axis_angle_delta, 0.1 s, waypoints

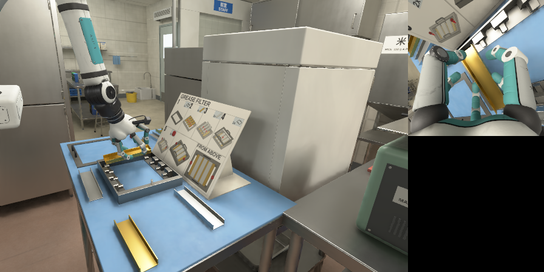R 491 -52 79, 47 20 -86, -88 10 -46, 70, tips 0 -42 147, 41 -13 147, 26 35 146, -26 35 147, -41 -13 147. Base. Camera 221 -859 408, 56 77 -32, 82 -58 4

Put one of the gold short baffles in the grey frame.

position: 0.5 0.0 -0.9; rotation: 0.35 0.92 0.18 3.7; gripper: 5.5; index: 0.0 0.0 0.0; middle: -0.6 -0.1 -0.1; ring: 0.7 -0.2 -0.2; little: 0.0 0.0 0.0
base: 0.0 0.0 0.0
